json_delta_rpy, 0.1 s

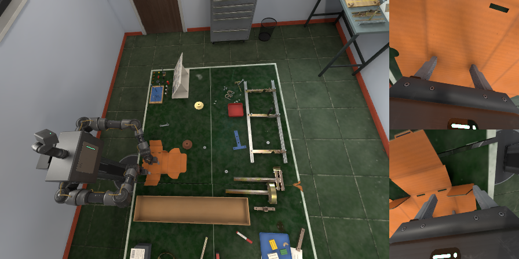R 422 -72 58, -1 0 -100, -100 3 1, 86. L 492 27 16, 0 -17 -98, 100 -3 0, 79. Base. Camera 1056 -253 1584, -10 37 -93, 99 0 -10

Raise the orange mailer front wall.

{"right": {"position": {"x": 5.9, "y": -0.4, "z": 4.3}, "grip": 0.77}}
